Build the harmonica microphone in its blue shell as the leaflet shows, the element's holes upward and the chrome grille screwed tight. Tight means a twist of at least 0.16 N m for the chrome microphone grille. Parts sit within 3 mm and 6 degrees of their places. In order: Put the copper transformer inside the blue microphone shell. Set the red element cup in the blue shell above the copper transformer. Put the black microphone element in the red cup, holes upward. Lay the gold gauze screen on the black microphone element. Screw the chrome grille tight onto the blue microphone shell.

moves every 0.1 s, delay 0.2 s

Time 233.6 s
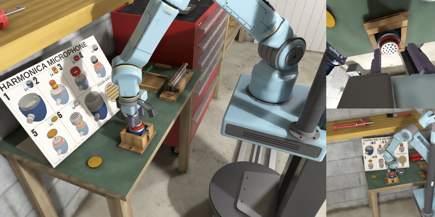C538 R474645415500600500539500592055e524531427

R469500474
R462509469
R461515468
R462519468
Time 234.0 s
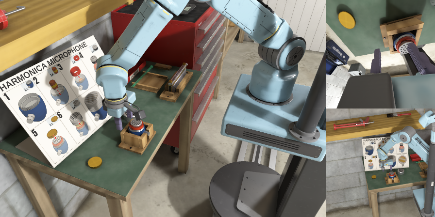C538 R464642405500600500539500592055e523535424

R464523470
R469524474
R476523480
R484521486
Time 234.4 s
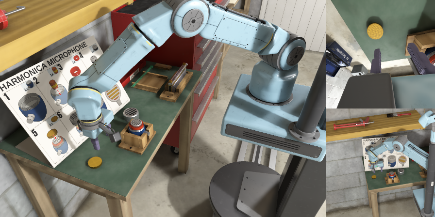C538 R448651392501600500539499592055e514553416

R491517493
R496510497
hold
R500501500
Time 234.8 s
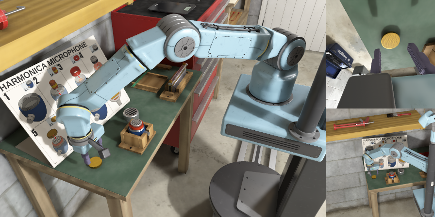C538 R442658386501600500539499592055e509569413

hold
hold
R500505501
R500510501
R500513501
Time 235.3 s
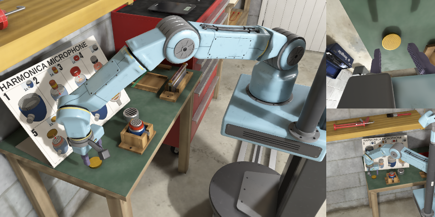C538 R442659386500600500539500592055e509570412

R500512500
R500510501
R500507502
R501503502
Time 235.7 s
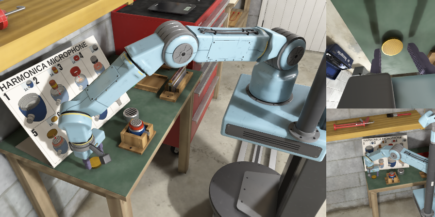C538 R442665386500600500539500592055e508573412

hold
R500500499
hold
R500500500500500500487
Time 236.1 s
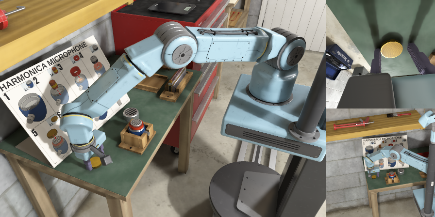C538 R442666387500600500539500592055e508574413

hold
hold
hold
R500499500
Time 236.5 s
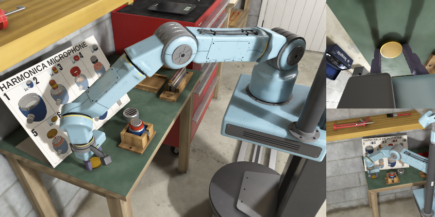C538 R442666387500600500539500592044e508574413

R500494500500499500497
R500488501
R504480503500500500500
R509474507
R518468514
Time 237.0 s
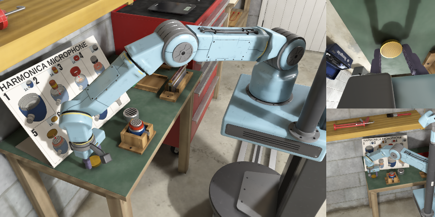C538 R442663387500600500538500592044e508572413

R527469522
R534471528
R537476530
R538481531
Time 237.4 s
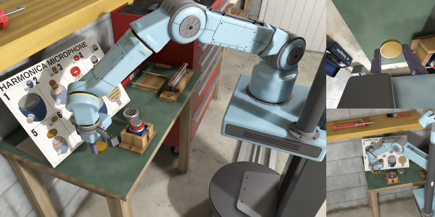C538 R449651393500600500538500592044e513554416

R538485530
R534491527
R528496522
R518502514
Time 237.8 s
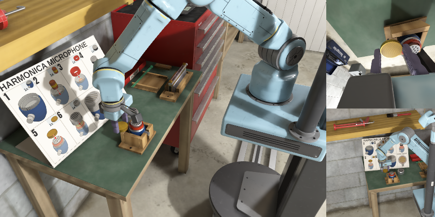C538 R465642407500600500538500592044e522535424

R511505508
R504505503
R501501501
hold
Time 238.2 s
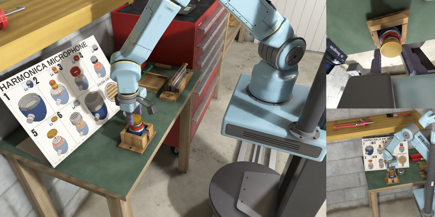C538 R474642414500600500538500592044e526529428

R500500500
R500501500
R499503500
R499505501
R499506501
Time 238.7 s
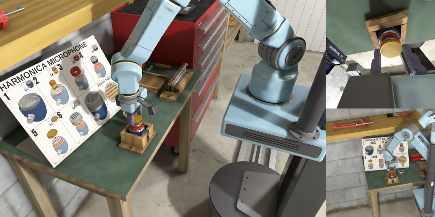C538 R474643414500600500538500592044e526529428

R500507500
R500506500
R500505500
R500503500
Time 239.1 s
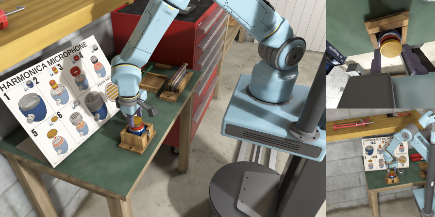C538 R474645414500600500538500592044e524531427

hold
hold
R500501500500500500525
hold
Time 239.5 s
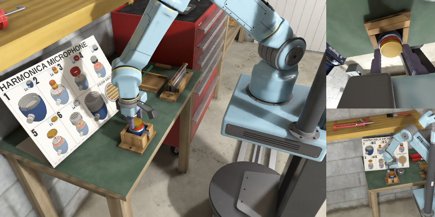C538 R474646414500600500538500592044e523532427

hold
hold
hold
hold
